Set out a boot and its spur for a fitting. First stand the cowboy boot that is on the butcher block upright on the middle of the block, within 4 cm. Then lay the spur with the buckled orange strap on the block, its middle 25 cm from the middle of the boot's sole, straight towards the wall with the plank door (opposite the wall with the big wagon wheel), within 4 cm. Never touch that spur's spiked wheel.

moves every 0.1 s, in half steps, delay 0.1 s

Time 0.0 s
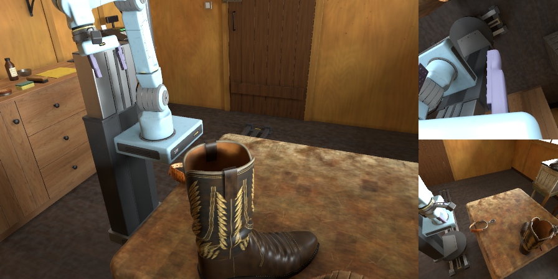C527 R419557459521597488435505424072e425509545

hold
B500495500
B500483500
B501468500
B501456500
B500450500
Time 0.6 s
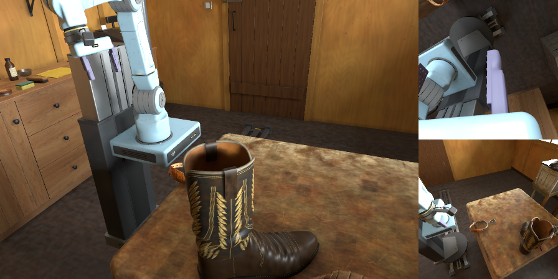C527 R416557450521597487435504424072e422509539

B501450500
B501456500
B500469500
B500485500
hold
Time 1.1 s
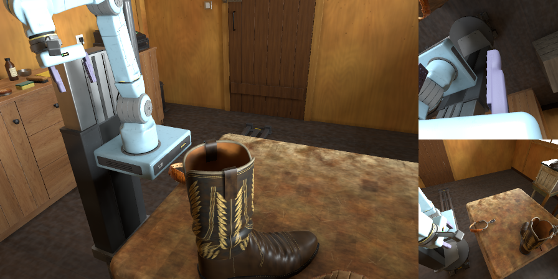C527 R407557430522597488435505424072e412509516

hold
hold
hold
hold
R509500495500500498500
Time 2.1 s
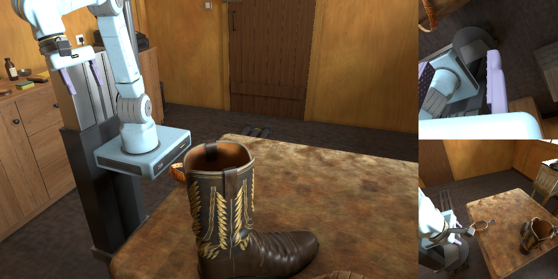C527 R417557424526595484437504423063e412510514

R593506453490494485500
R592504451488494487495
R592506451488494487500
R594506451488494487495
R594506451488494485500
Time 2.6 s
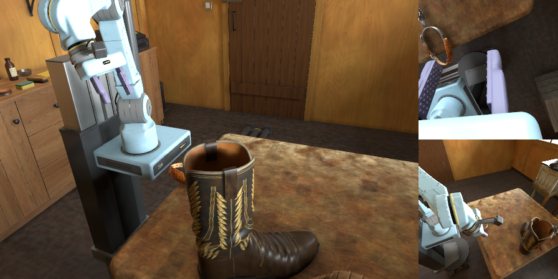C527 R442559411538590477442504419052e415512505

R593504453488494485495
R592504451490496487500e512518454
R594504451490496487495
R590506452488494487500
R593506453488494487497
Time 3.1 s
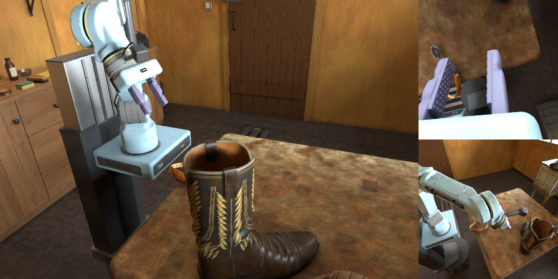C527 R467560398550582471446503416039e420516493

R594504451490496487500
R592504451490496487497
R593504453488494487500
R591504454490494489500
R581504457493496491500
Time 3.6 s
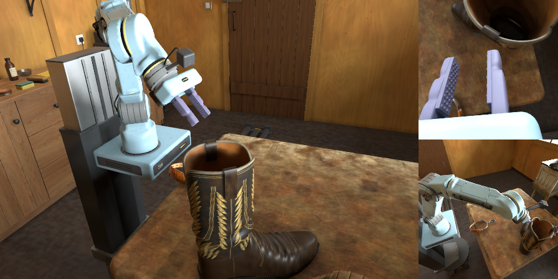C527 R492562386560573467451501413033e429525479

R568504465493498491497
R547502476493498493500
R528500484
R511500492
hold
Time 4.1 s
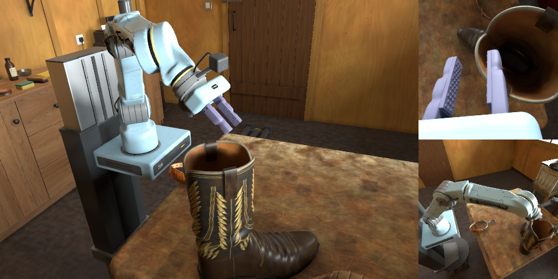C527 R506563379564569465452500412030e437533469

hold
hold
R510506499
R520512499
R528526498
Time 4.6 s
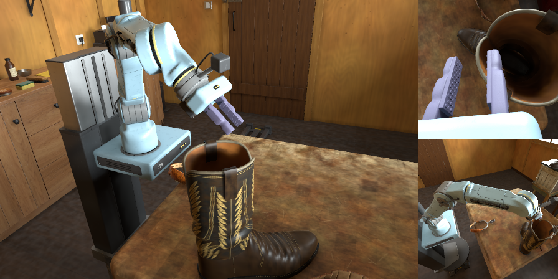C527 R507563379564568465452500412030e438534469

R526538499
R516546498e499508490
R506544499
R498538500
R502530502
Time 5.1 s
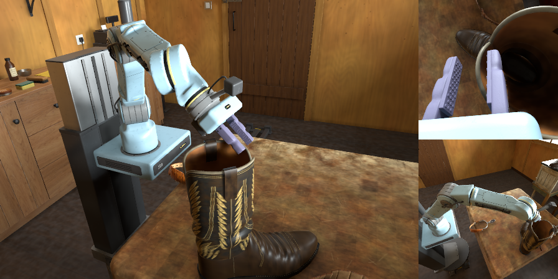C527 R512574378564568465452500412030e439536467

R500516500
hold
hold
R500498500500500500470
hold
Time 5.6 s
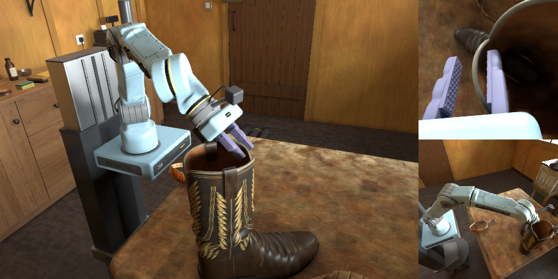C527 R512577378564568465452500412030e439536467

R500500500
hold
hold
hold
hold
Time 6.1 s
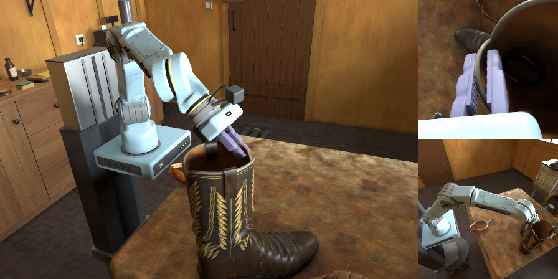C527 R512576378564568465452500412010e439536467

hold
R498494498
R498484498
R500468498
R502452502
R503456504
R498466502
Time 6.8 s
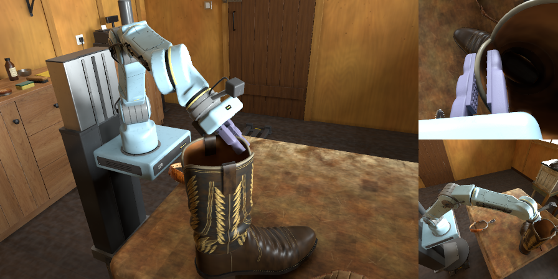C527 R512572378563570466452500412010e440537467

hold
hold
R500494500
hold
R498494502498500498500
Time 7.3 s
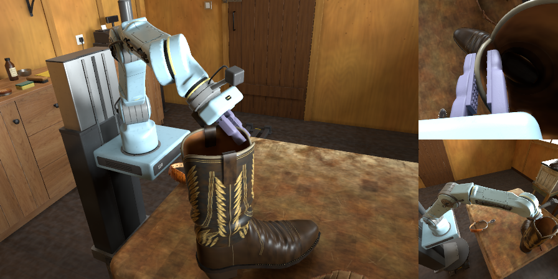C527 R512568378564569465452500412010e440536467

hold
hold
hold
hold
R500494500497500496500
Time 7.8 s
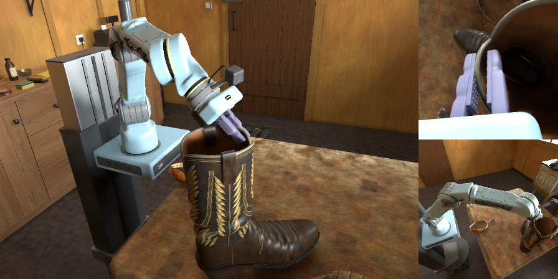C527 R512568378564569465452500412010e440536468

hold
R498494502
hold
hold
hold
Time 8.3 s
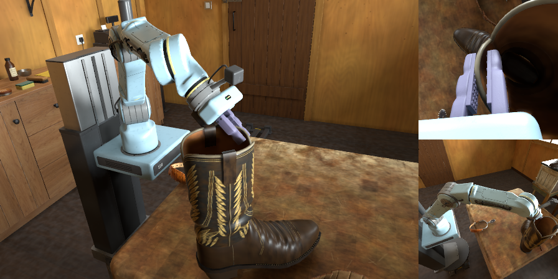C527 R512568378564568465452500412010e440536468

R503494508
R509494519
R521494536
R527494549
R539496563
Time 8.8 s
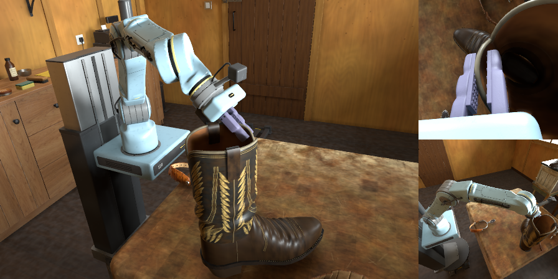C527 R514568381564568464452499412010e440533471

R544494575498500498500
R547494579
R547494581498498500500
R547494581498498500500e512476545
R549494580e510480543
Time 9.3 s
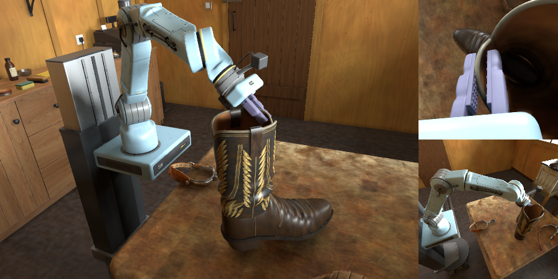C527 R526568401564568464452498412010e444525484

R547494581e512482543
R547496579498500500500e516484544
R546494575
R544496571496498497500
R532508556
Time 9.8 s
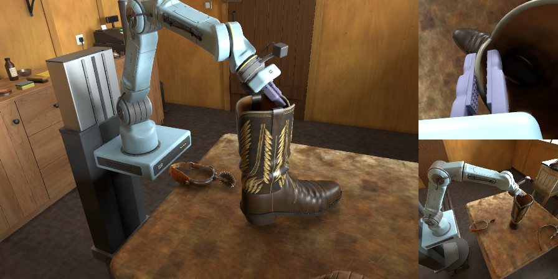C527 R540568422564567462452497412010e448521496

R519520538
R508528517
R503528506
R498522500
R496512501
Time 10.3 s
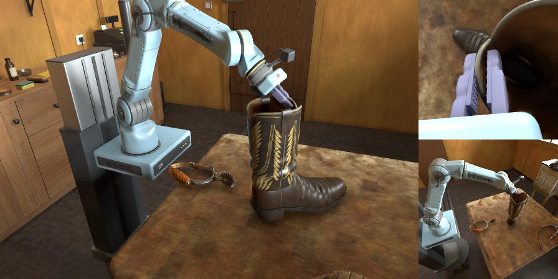C527 R545574431565566462453497412010e450520500

R498502502
hold
hold
R498496500
R500500500500500500523
hold
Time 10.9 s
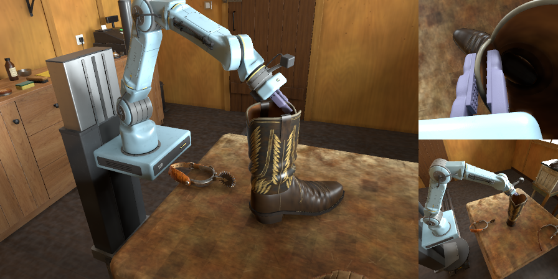C527 R545576431564567463453496412010e451521499

hold
hold
hold
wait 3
R500490498
R497476496
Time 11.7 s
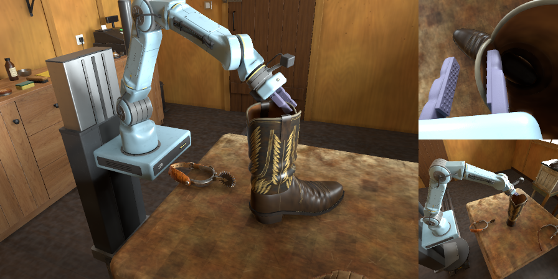C527 R545576431564567463453496412033e451521499

R497450496
R497436504
R493462535500494500500
R482504565500490500500
R465540569500486500500
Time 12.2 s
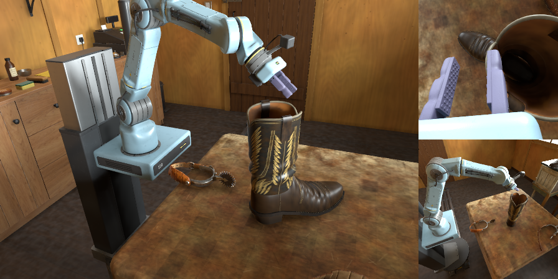C527 R544566434565567464454496411033e448518503

R451564557502484502500
R440574538502484502500
R439570524502484502497e458492489
R437568514502484502500e466494486
R437564508502486502500e467498482
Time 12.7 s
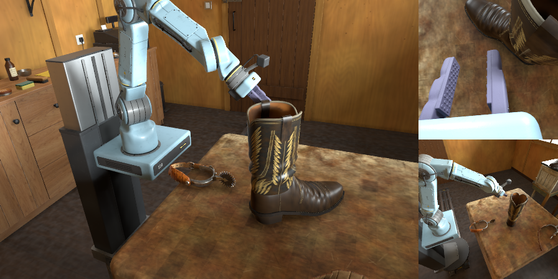C527 R531581447569568474467497406032e436514505

R436564504502486502500e464502474
R432568505502484502500
R428572503502484502500
R424574504502484500500
R424574504502482500497
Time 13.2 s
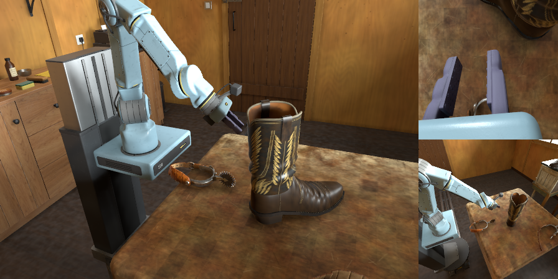C527 R513599449571569485480498402030e426515498

R420578505502482502500
R424574506500482502500
R430568505500484502500
R444556503502488502500
R462538503502492502500
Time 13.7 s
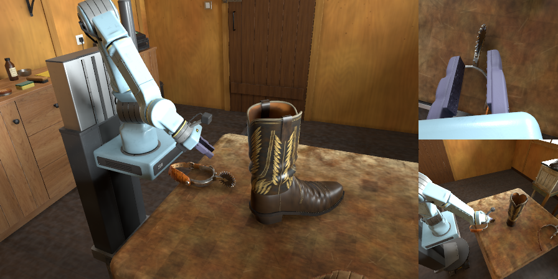C527 R492619450572569496496499400027e415521484

R476524501500494502500e479514479
R490510499e486508488
R496504501500500500500e497502496
hold
hold
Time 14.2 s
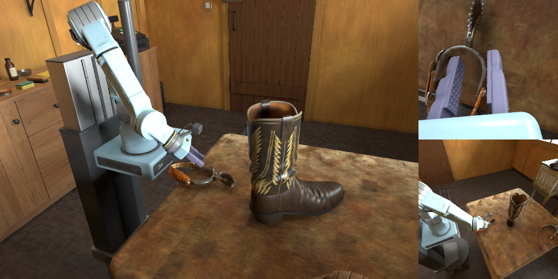C527 R486625450572569500500500400027e410524479

R500500498
hold
R500506502
R501516508500498500500
R502530514500494500500
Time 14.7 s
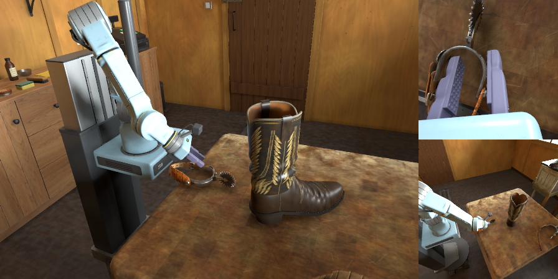C527 R486626451572569500500500400027e410524479

R501546522500494500500
R501554520500494500500
R500552514
R501548506
R500548502e511536460
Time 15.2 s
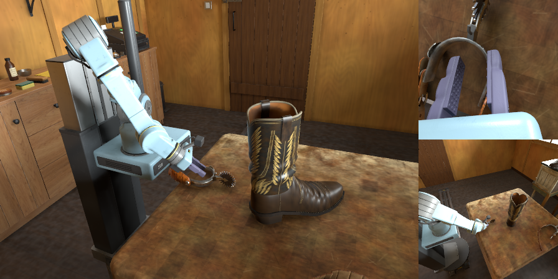C527 R486638455572569503505500400027e409532468

R500542500
R498534502
R500520502
hold
hold
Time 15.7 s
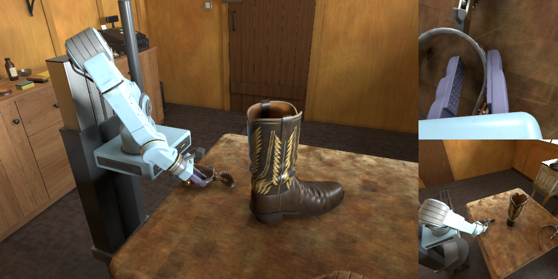C527 R487647455572569503504500400027e413539460

R500498500500498500473
hold
hold
R500500500
hold
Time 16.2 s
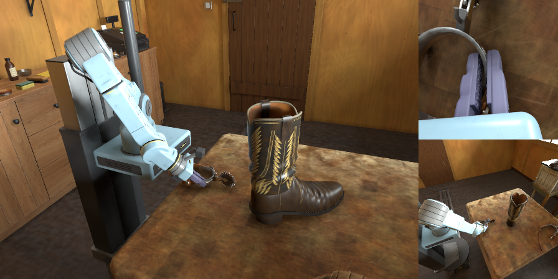C527 R487647455572569504505500400007e413539460

hold
hold
hold
R500488498
R500472498
R500450500
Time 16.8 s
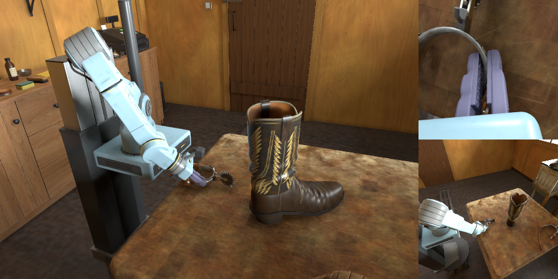C527 R486645455572569504505500400006e412539461

R500438500e469464542
R500444500e477468539
R500464500e490478528
R502482500
hold
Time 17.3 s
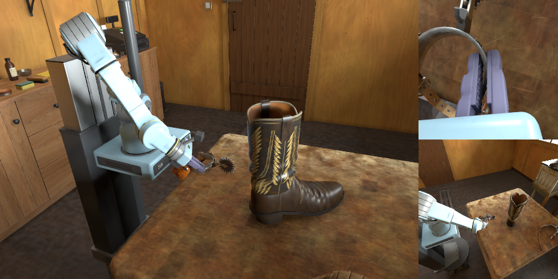C527 R487633455572570504506499400006e407530470

hold
hold
hold
hold
hold
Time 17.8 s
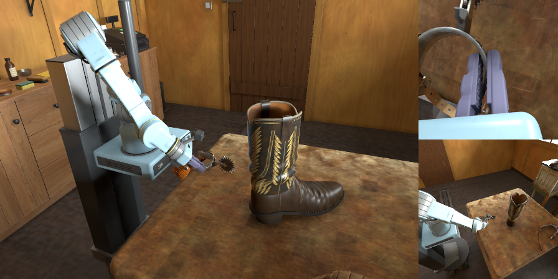C527 R487633455572570504506500400006e407530471

hold
R510500503502502500500
R525500507
R548500514
R567500519
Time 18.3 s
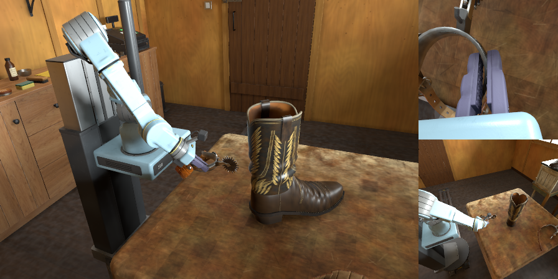C527 R490633456572570503505500400006e409530470

R584500523
R594498526
R599498529
R598498527e584508509
R598498527e580512510
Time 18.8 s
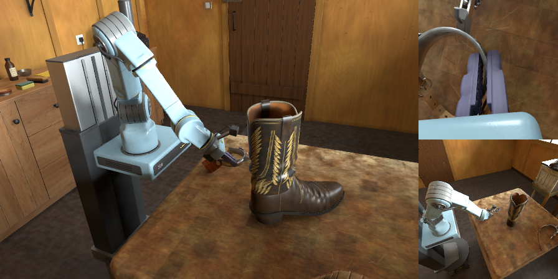C527 R515633463572570503505500400006e429531470

R600498525e578514514
R598498527e577516516
R598498527e573518517
R598498525e571522517
R598498525e569526515
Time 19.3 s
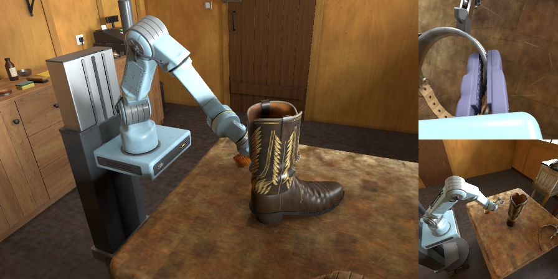C527 R542633470572570503505500400006e451535474

R600498525e567530515
R600498525e564532514
R596502526e562536512
R590508522
R567524515
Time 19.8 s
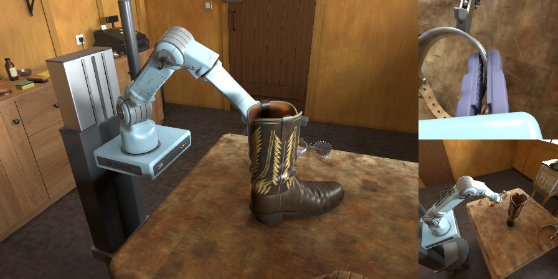C527 R569634477572570504505500400006e469543478

R542540511
R521550503
R506548499
R498536498
R498522500
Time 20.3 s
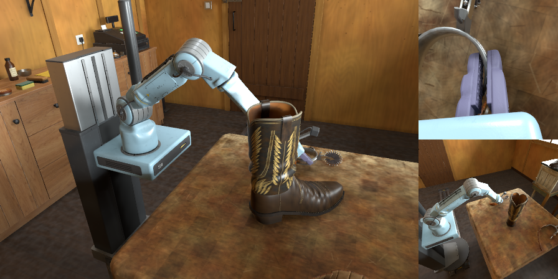C527 R577645479572570504505500400006e481552481

R498510500
hold
hold
hold
R500502498498498500520
hold
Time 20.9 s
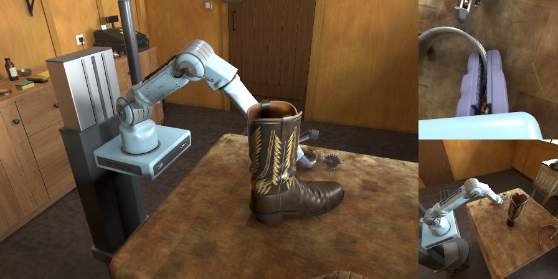C527 R577647479572569504505501400006e483554482

hold
hold
hold
R500500500
R500498500
R500492498
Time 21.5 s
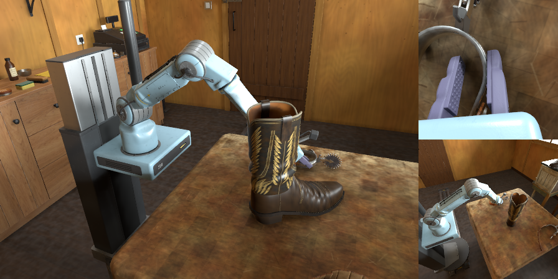C527 R577647479572569504505500400026e483554481

R499480496
R499462496
R500444498500500500503
R496426499500502500503
R488412500499500496524
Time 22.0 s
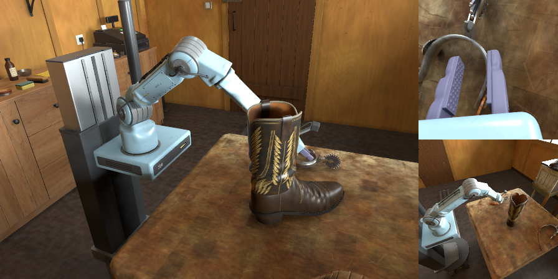C527 R577637478572569504505500400029e478551479

R472410502501500490500
R460420499502500486538
R458432502502500484500
R464444501500500486540e451460511
R474462501501500490540e464474505
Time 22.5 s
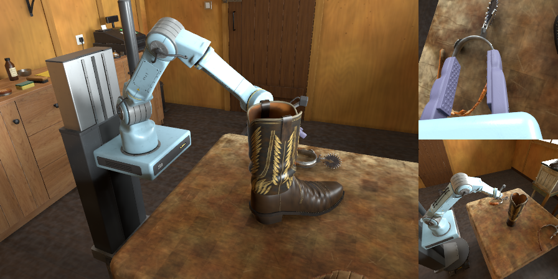C527 R568616478579561504505500400037e463537480

R486478498501500494500
R494490499
hold
hold
hold
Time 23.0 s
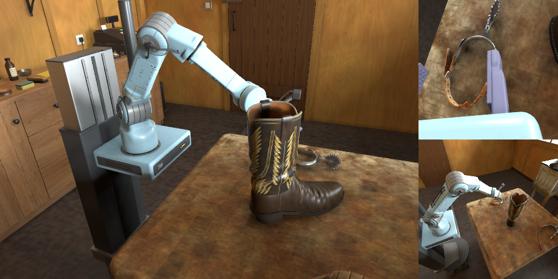C527 R565611478582558504505500400072e458533481

hold
hold
hold
hold
hold
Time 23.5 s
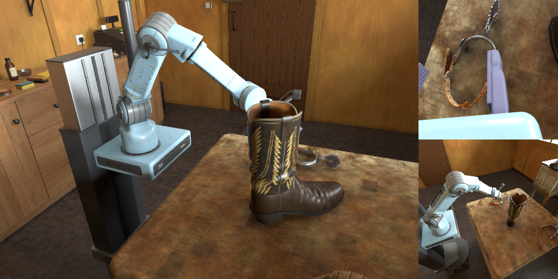C527 R565612478582558504505500400072e458533481

done
